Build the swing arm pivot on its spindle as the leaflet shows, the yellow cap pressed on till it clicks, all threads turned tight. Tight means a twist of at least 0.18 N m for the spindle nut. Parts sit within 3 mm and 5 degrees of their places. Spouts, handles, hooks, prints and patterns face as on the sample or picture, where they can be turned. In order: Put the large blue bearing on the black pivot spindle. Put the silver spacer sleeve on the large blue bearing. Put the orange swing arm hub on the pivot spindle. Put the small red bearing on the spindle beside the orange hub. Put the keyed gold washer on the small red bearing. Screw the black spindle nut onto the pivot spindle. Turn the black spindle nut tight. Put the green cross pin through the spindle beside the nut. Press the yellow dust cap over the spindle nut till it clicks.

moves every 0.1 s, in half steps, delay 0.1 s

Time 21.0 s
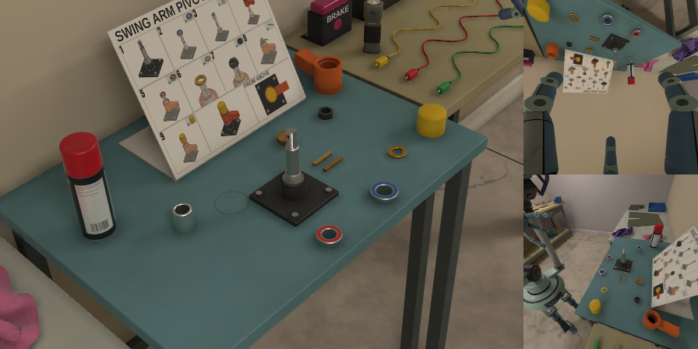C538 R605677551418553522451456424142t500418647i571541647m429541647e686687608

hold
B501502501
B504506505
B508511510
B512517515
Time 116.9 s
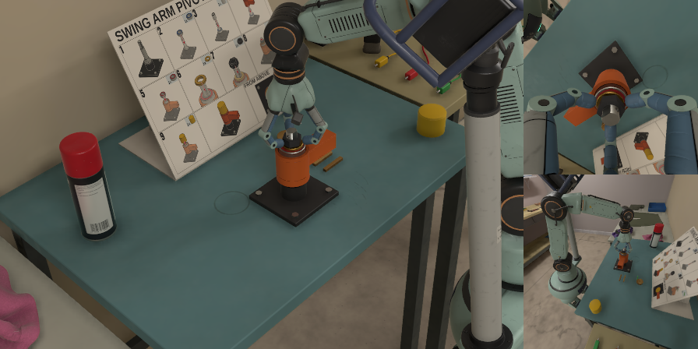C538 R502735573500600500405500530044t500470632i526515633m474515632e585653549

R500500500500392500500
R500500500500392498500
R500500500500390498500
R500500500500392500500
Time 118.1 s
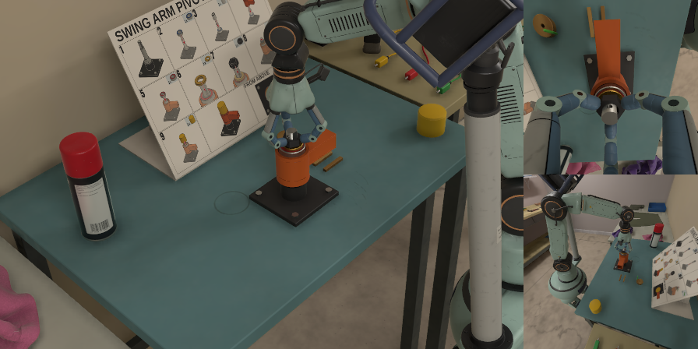C538 R502735573500600500520500402032t500476633i521512633m479512633e585653549

Rt500504497i494497496m506496496
Rt500509495i488493492m512493492
R500500500500504500500t500513494i483490488m517490488
R500498500500512500500t500515492i479488484m521488484
R500498500500518502500
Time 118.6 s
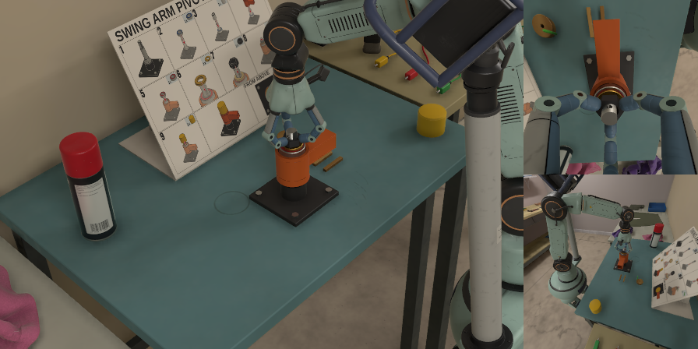C538 R502735572500600500519500402028t500477631i519511632m481511632e585653549

R500498500500520502500
R500500500500522500500
R498500500500522500500t500515491
R500500500498520500500
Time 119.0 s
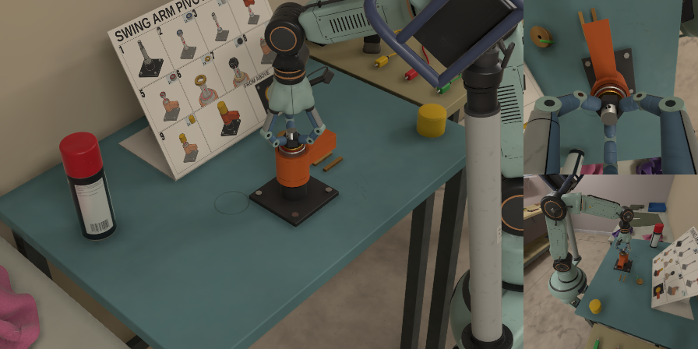C538 R502735573500600500504500400028t500477631i518511632m480510632e585653549

R500500500498520500500
R500500500500522500500
R500500500500522500500
R500500500500520500500
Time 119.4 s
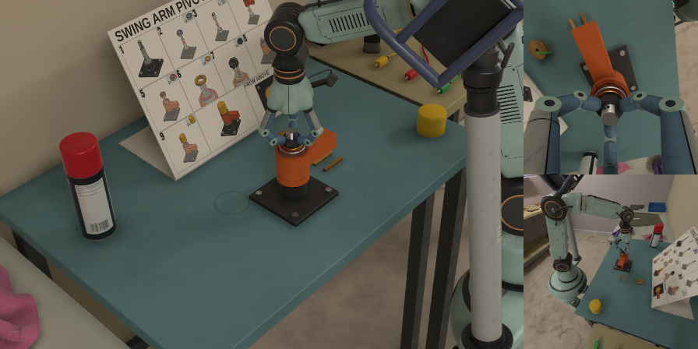C538 R502735573500600500488500401028t500477631i518511632m480510632e585653549

R500500500500520500500
R500500500500522500500
R500500500500522500500m522489483
R500500500500520500500
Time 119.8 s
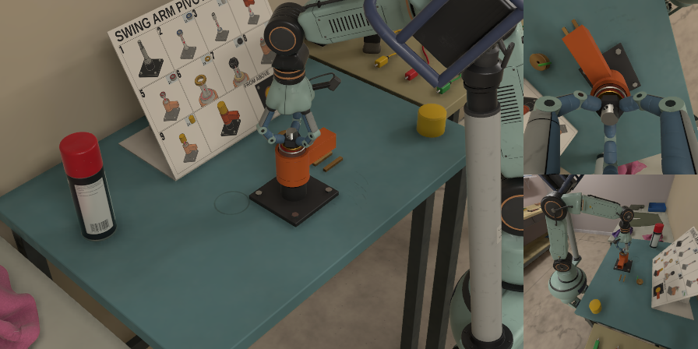C538 R502735572500600500473500404028t500477631i518511632m480510632e585653549

R500500500498520500500
R500500502498522500500
R500500500500522500500
R500500500500520502500
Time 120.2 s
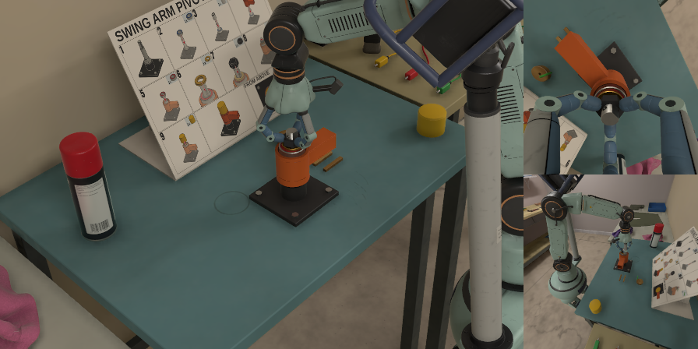C538 R502735573500600500458500409028t500477631i518511632m481510632e585653549

R500500500500520502500
R500500500500522500500
R500500500500522500500
R500500500500520500500
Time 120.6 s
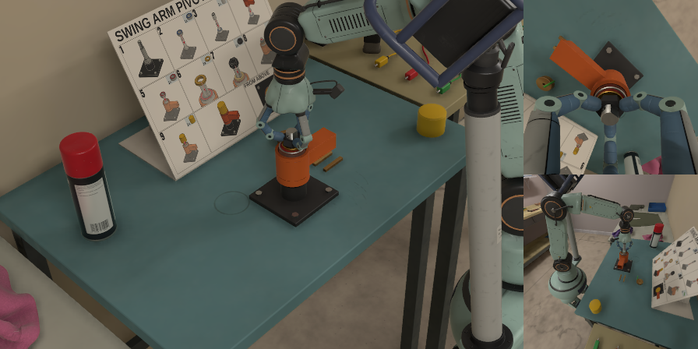C538 R502735572500600500444500417028t500477631i518511632m480510632e585653549

R500500500500520500500
R500500500500520500500
R500500500500520500500i480488485m523490483
R500500500500522502500
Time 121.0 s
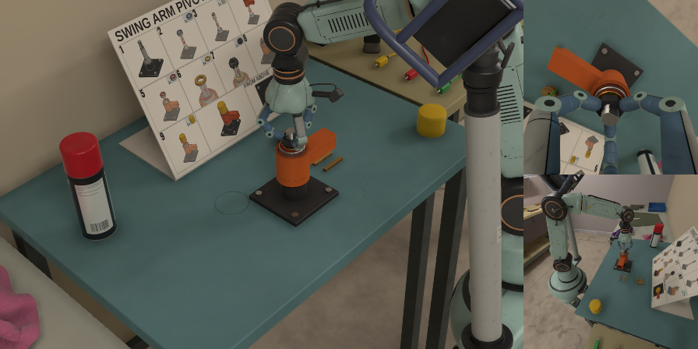C538 R502735572500600500432500427028t500477631i518511632m480510632e585653549

R500500500500522502500
R500500500500520500500
R500500500500520500500
R500500500500522500500
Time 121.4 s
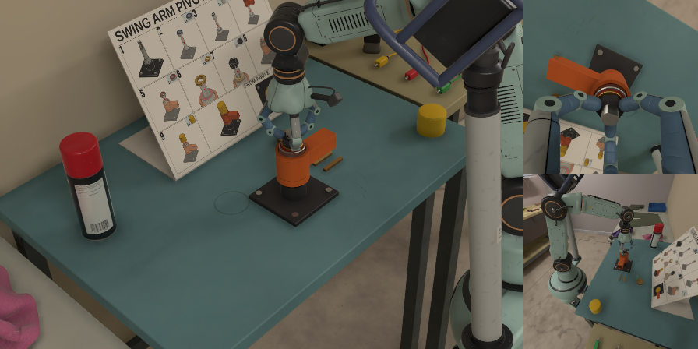C538 R502735573500600500420500440028t500477631i518511632m481511632e585653549

R500500500500522500500
R500500500500520500500
R500500500500522502500
R500500500500524502500
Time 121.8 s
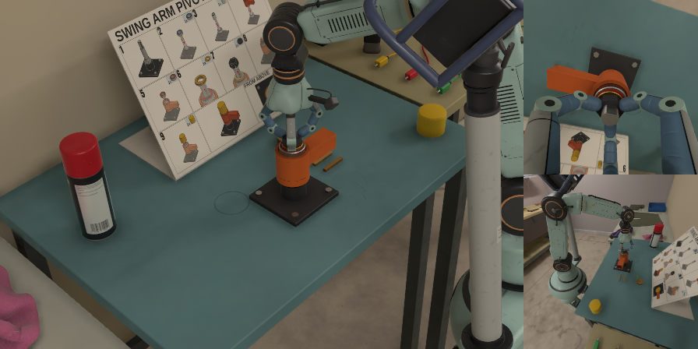C538 R502735573500600500412500452028t500477631i518511632m481511632e585653549

R500500500500526500500
R500500500500532500500
R500500500502538500500
R502500500502544500500
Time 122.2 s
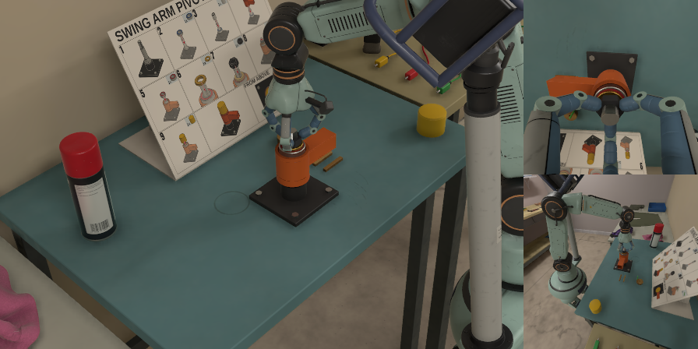C538 R502735573500600500403500475028t500477631i518511632m481511632e585653549

R500500500500548502500
R500500500500552502500
R502500500500552500500
R500500500500552500500
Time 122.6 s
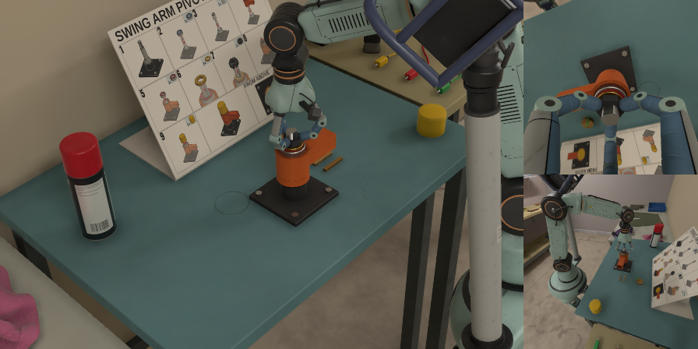C538 R502735573500600500400500507028t500477631i518511632m481511632e585653549

R500500500500552500500
R502500500502552502500
R502500500502554500500
R500500500500552500500
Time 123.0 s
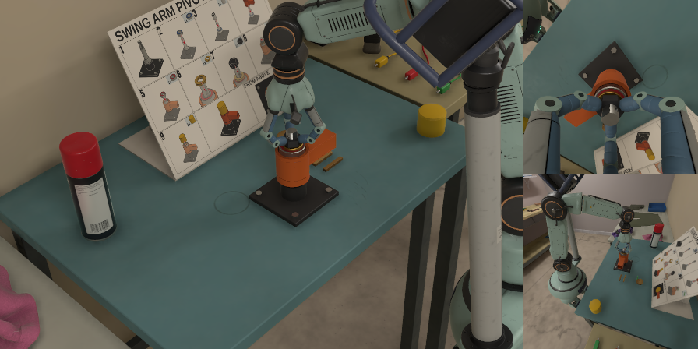C538 R502735573500600500411500545028t500478631i518511632m481511632e585653549

R500500500500552500500
R502500500502552502500
R502500500502552500500
R500500500500552500500m523490482
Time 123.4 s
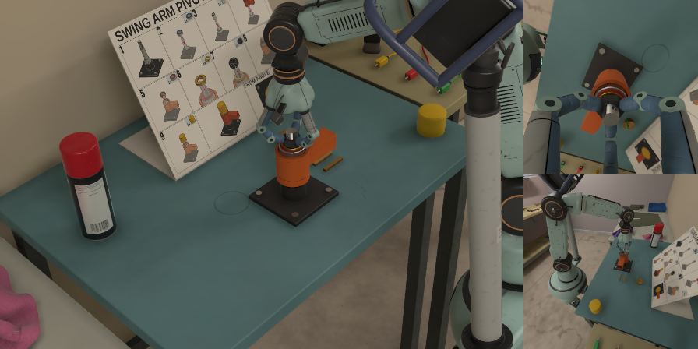C538 R502735573500600500436500577028t500478631i518512632m481511632e585653549

R500500500500552500500
R502500500500552500500
R500500500502552500500
R500500500502552500500
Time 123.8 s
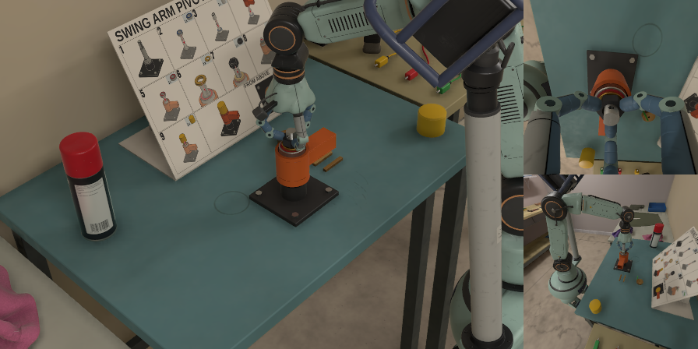C538 R502735573500600500470500596028t500478631i519512632m481511632e585653549

R502500500500552500500t500512493i483488488m521492486
R500500500500552500500
R500500498502552500500t500512492i482488486m521491484
R500500498502554500500t500510494i485490490m518493488
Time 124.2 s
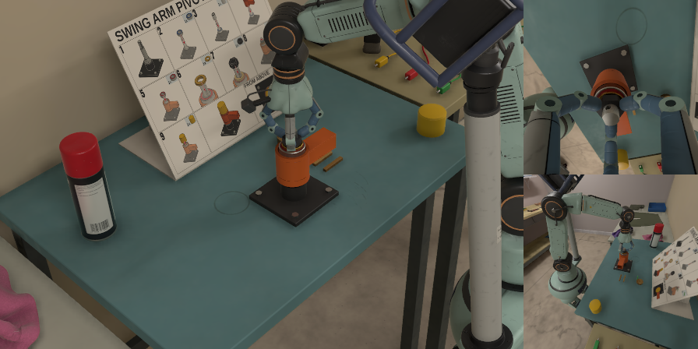C538 R502735573500600500510500600028t500478631i519511632m481512632e585653549

R500500500500554500500t500511493i483490488m519492486
R500500500500548500500t500512493i480489486m520490485
R500500500500534500500t500514491i477488483m521488483
R498500500500522500500
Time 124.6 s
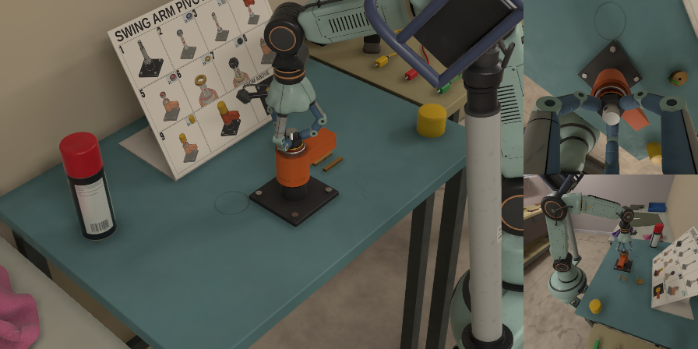C538 R502735573500600500547500588029t500477632i521510632m483513632e585653549

R498500500500518500500i477489483
R498500500500518500500
R500500500500496500500
Ri476490484m519486483
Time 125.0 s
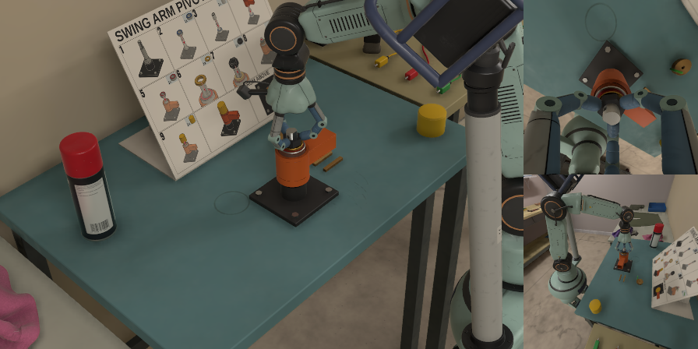C538 R502735572500600500559500581029t500477632i522510632m483514632e585653549

Ri476490483
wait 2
Rt500510494i483493490m514490490
Rt500502499i496498498m504497498
Rt500498500i501501500m499501500
Rt500496500i503502500m497502500
Rt500493500i505503500m494503500
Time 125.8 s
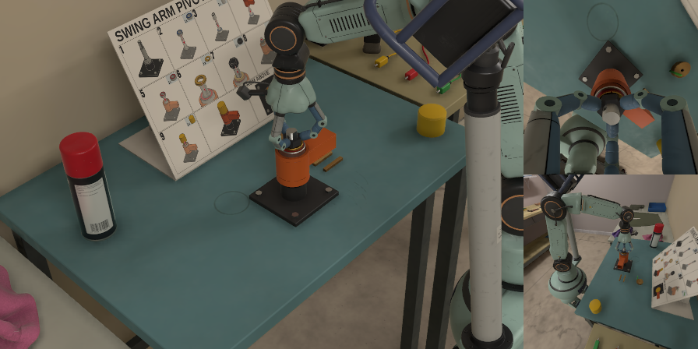C538 R502735573500600500555500584030t500477632i522511633m482513632e585653549

Ri505504500m492503500
Rt500496501i503503500m494501500
Rt500499501
Rm499499500
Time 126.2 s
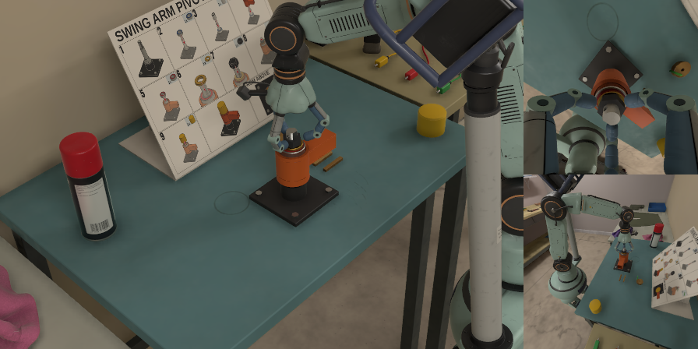C538 R502735573500600500555500584044t500470632i527515633m475516632e585653549

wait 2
Rt500503500i495498500m504497500
Rt500506500
Rt500506500i495498500m504497500
Rt500505500i496497500m504498500
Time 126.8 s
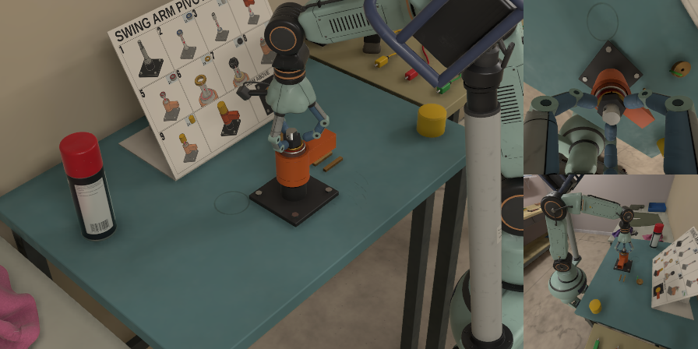C538 R502735573500600500555500584038t500473633i523514633m476514632e585653549

Rt500503500i496497500m504498500
Rt500498500i500500499m504498500
R500500500t500499499i498498498m501499499
Rt500508495i487493492m511494493
Rt500513493i481489488m517490488
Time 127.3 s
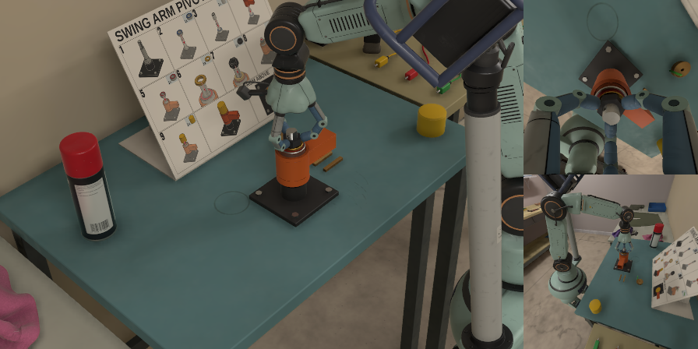C538 R502735573500600500555500584032t500475633i522512633m480511633e585653549

Ri483490489m516491489
Rt500513493i481489487m518490487
Rt500515491i479488484m520489485
Rt500516490i477486481m522487482
Rt500517489i475486480m524486481
hold
hold
Rm524487480
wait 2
R500500500500504500500
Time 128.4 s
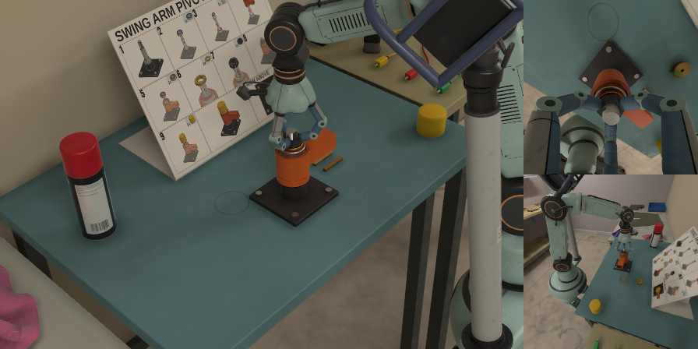C538 R502735573500600500554500584029t500477632i520512632m481511632e585653549

hold
R500500500500504500500
R500500500500500500500
hold
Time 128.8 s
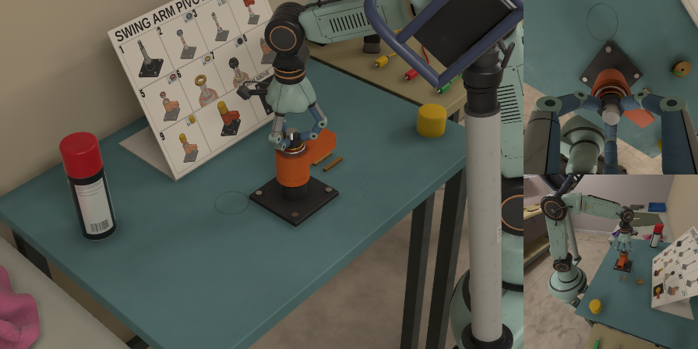C538 R502735573500600500555500583029t500477632i520512632m481511632e585653549

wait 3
Rt500512493i482490488m517491488
Rt500503499i495497498m505497498
Rt500498500i501501500m499501500
Rt500496500i503502500m497502500
Rt500493500i505503500m494504500
Rt500494500i506504500m493504500
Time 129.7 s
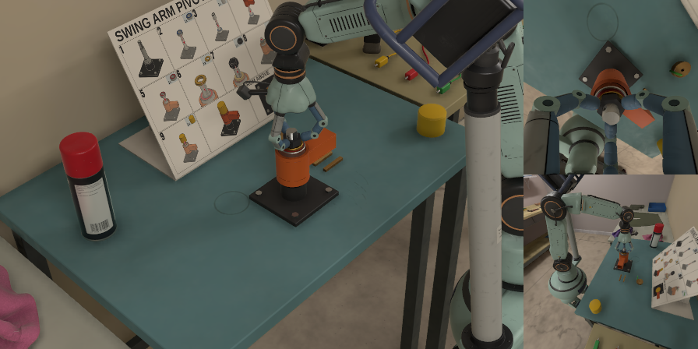C538 R502735573500600500555500583035t500474632i522513633m479512632e585653549

Ri504502500m495503500
Rt500499500m498501500
hold
hold
R500482500
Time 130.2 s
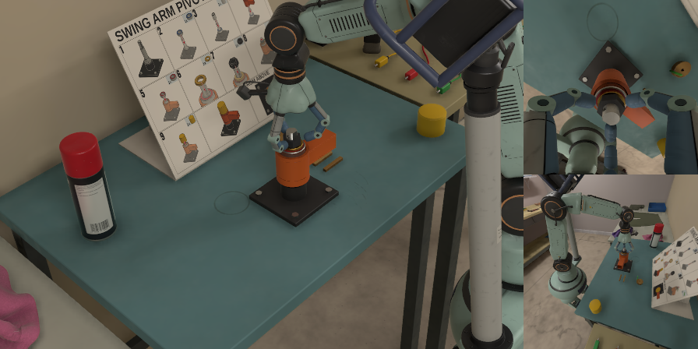C538 R502735573500600500555500583045t500469632i527515633m473515632e585653549

R500466506500498502500
R502456524504490506500
R505458546511482511500
R510472573517472519500
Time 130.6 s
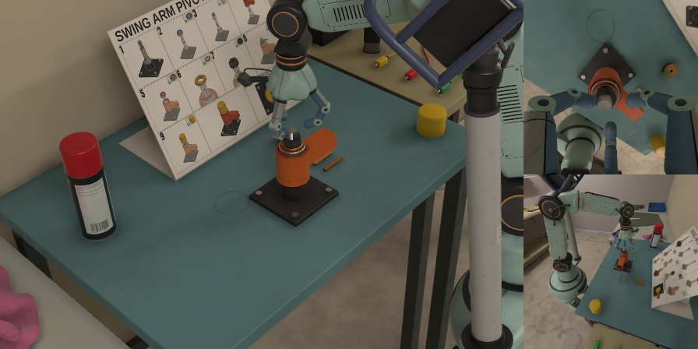C538 R503728576497600502551500586045t500469632i527515633m473515632e587653549

R511490597524462522500t500504500i495497500m505497500
R513500611528458522500t500510500i489494500m510494500
R511512612527458518500t500512501i489494500m510494500
R504538600519464507500t500502499i497498498m503498498
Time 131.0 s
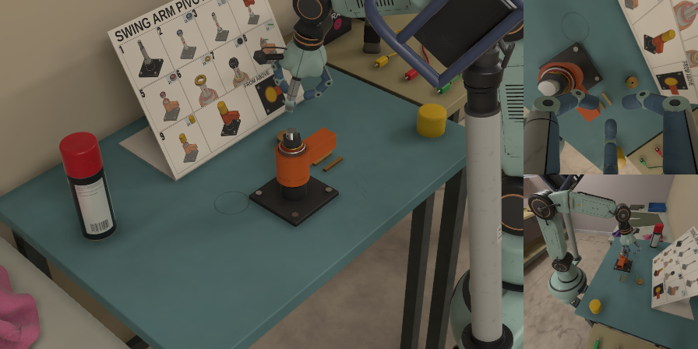C538 R505725598478596516526490596031t500476632i520512633m480512633e594651547

R494568585508472495500t500508496i490494493m510494493
R484590557495484482500t500501500i498499500m503499500
R482598531484494473500t500501501
R483592517482498471500t500500501i499499501m501499501
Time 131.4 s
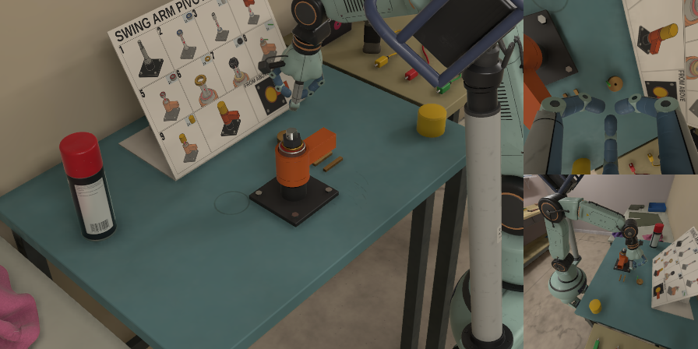C538 R503741614482598513508488599017t500482631i514508630m487508630e586654555

R487576511484500477500t500509495i488493492m511493492
R490556507487500483500t500503499i496498498m503498498
R494538504491500489500t500498502i504503503m496503503
R496520502496500494500
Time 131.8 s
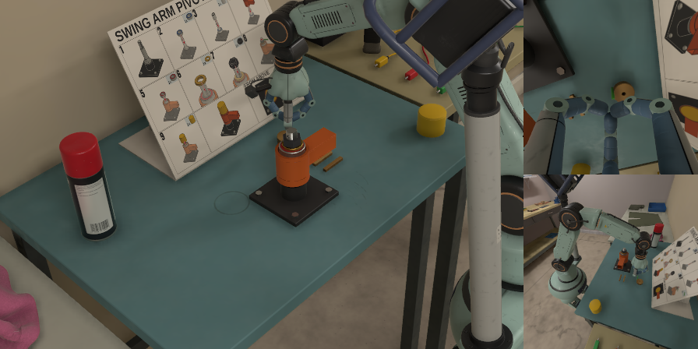C538 R501756616498600501506499600006t500486630i508505628m491505628e570663566

hold
hold
Rm499500501
R500500500500498500500
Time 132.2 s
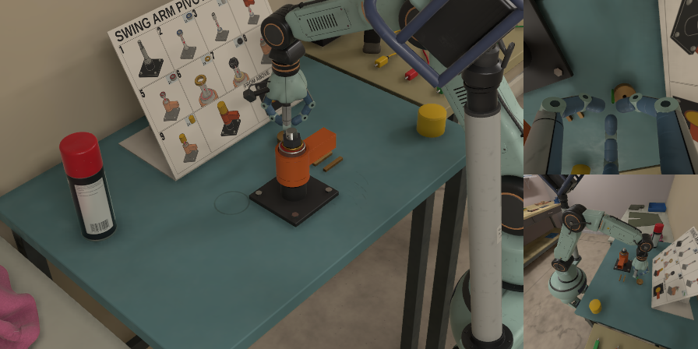C538 R501758616500600500506500600018t500482632i514509632m485509632e568665567

R500500500500486500500
R500500502500472500500
R500500502500456500500
R500500502500446498500
